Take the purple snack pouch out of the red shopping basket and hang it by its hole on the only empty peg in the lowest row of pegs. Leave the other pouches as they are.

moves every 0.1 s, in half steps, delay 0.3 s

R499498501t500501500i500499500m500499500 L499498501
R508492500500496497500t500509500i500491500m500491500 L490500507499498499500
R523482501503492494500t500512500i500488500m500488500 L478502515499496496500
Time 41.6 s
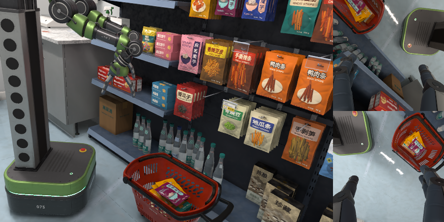C523 R456617558500600500600500503126t500425646i512574647m488574647e393528559 L447617640500600500400500497126t500575645i512426647m488426647e387529663

R544468500504486490500t500511500i500489500m500489500 L455502532497492491500
R562454501506480486500t500510499i500490499m500490499 L431500546498488486500
R579442502506474483500t500511500i500489500m500489500 L410490559498486483500
R592434501507468482500t500511500i500489500m500489500 L394480563498484480500
R603428501509464480500t500512500i500488500m500488500 L387464561496482479500
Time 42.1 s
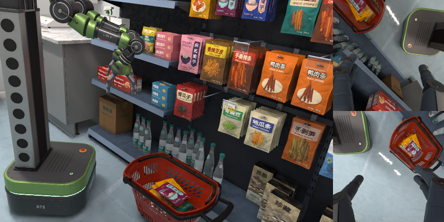C523 R460614558503600502600497508106t500437646i512561647m488561647e394528559 L443617642503600499400503494126t500575645i512426647m488426647e383530664

R608426500510464479500t500511500i500489500m500489500 L386452557496482479500
R609424498510464476500t500505500i500496500m500496500 L390438550498482480500
R609424498510464476500t500507500i500495500m500495500 L393428541498484480500
R609424498510464476500t500503500 L399416536499484482500
R609424498509464478500t500506500i500495500m500495500 L403408532499484482500
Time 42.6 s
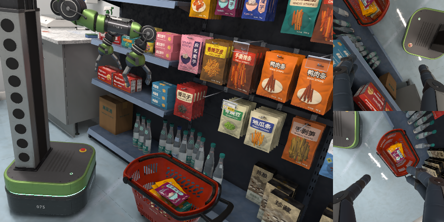C523 R481600559515598510594482530073t500454646i512545647m488545647e403525559 L422611655517599498403516482126t500575645i512426647m488426647e351531672

R610424500509464478500t500516498i500487499m500487499 L409400526499484482500
R610424500509464478500t500504500i500497500m500497500 L416396522500484483500
R605428500509466478500t500497500i500501500m500501500 L425394517500486483500
R593434499508468479500 L435396513502488484500
R579444499507472482500 L446408510502490487500
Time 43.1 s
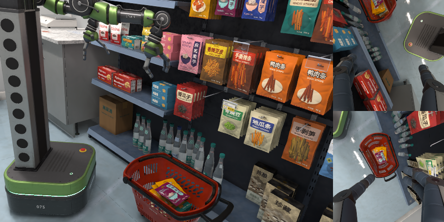C523 R506583559527593524577464553051t500467645i512535646m488535646e419517557 L401591663531595499409530470126t500575645i512426647m488426647e314517671

R565452499506478486500 L460426508502492490500
R547466500504484490500 L474452505500494494500
hold
hold
hold
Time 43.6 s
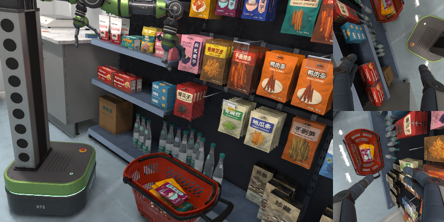C523 R522573558532588534562453563063t500459646i512539647m488539647e428510556 L391574665539592502414537464126t500575645i512426647m488426647e300506669

L497498500
hold
hold
hold
R497496500 L497500500
hold
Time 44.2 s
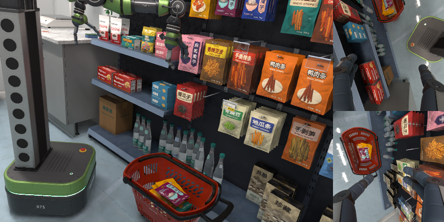C523 R524571559532588535560452564063t500459646i512539647m488539647e430508555 L390572665539592503415537463126t500575645i512426647m488426647e297503668

hold
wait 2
R497502500 L497504500
R497510500e497512500 L497510500e499508496
R497518500e497520500 L497518500e500518494
R497526500e497530500 L499526501e500528494
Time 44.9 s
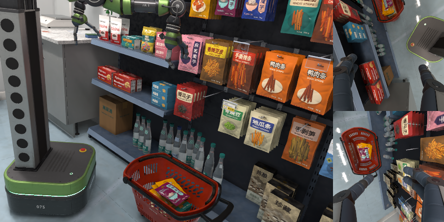C523 R524571559533588535560452564063t500459646i512539647m488539647e430508555 L390572665539592503415537463126t500575645i512426647m488426647e297503668

R499532501e500538500 L499532501e500536497
R499540501e500544500 L499542501e499544499
R499548501e500550500 L497550500e500550500
R499556501e500554500 L497558500e500554500
R497564500e500556500 L497564500e500556500
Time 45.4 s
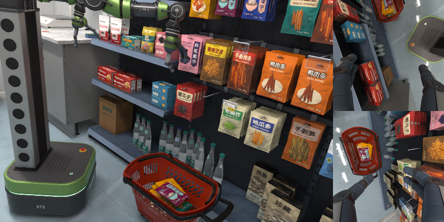C523 R524577559533588535560452564063t500459646i512539647m488539647e430514555 L390578665539592503415538463126t500575645i512426647m488426647e297509667

R497566500e500556500 L497566500e501558499
R499560499e500556500 L500560500e500556500
R499556499e500556500 L500558500e500556500
R497554500e500556500 L500556500e500556500
R499554501e500556500 L497556500e500556500
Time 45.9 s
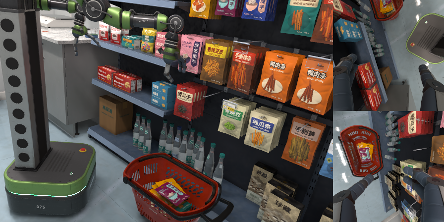C523 R524590559533588535559452564063t500459646i512539647m488539647e430525555 L390591665539592502415537463126t500575645i512426647m488426647e297520667

R499554501e500556500 L497556500e500556500
R499554501e500556500 L497556500e500556500
R497552500e500556500 L500554500e500556500
R497554500e500556500 L500554500e500556500
R497552500e500556500 L500552500e500556500
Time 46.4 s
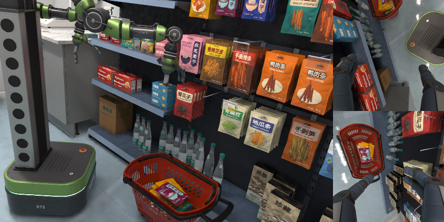C523 R524601559533588535559452564063t500459646i512539647m488539647e430536555 L390603665539592502415537463126t500575645i512426647m488426647e297532667

R497556500e500556500 L497556500e499554499
R500554500e500556500 L497554500e499554499
R500554500e500556500 L497554500e499556499
R500554500e500558500 L499556501e500556500
R497554500e500558500 L500556500e500556500
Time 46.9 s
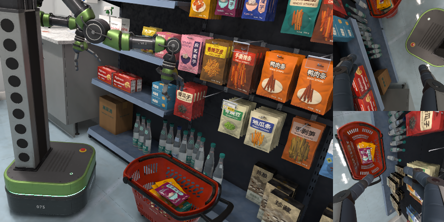C523 R524612559533588535560452564063t500459646i512539647m488539647e430545555 L390613665539592502415538463126t500575645i512426647m488426647e297541667

R497552500e499556499 L500554500e500556500
R497554500e500556500 L499556499e500554500
R499554501e500556500 L497554500e499554499
R499556501e500556500 L497558500e499556499
R499554501e500556500 L499556501e499556499
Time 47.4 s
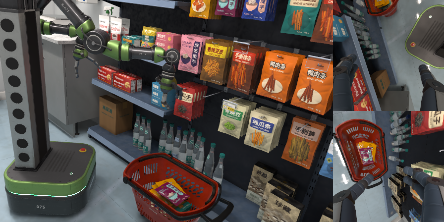C523 R524623559533588535560452564063t500459646i512539647m488539647e430557555 L390624665539592503415538463126t500575645i512426647m488426647e297553667

R499556499e500556500 L500556500e500556500
R499552499e500556500 L500554500e500556500
R499554499e500556500 L499554499e500556500
R499554501e500556500 L497556500e499556499
R499554501e500556500 L497556500e499556499
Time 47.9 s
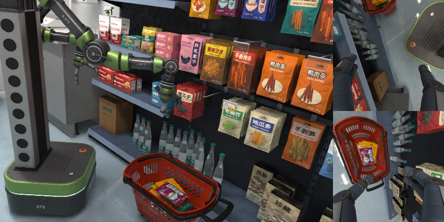C523 R524635559533588535560452564063t500459646i512539647m488539647e430569555 L390636665539592503415538463126t500575645i512426647m488426647e297564667

R499554501e500556500 L499556501e499556499
R497552500e500556500 L500554500e500556500
R499554499e500556500 L500554500e500554500
R499554499e500556500 L499554499e500554500
R500554500e500556500 L499554499e500554500
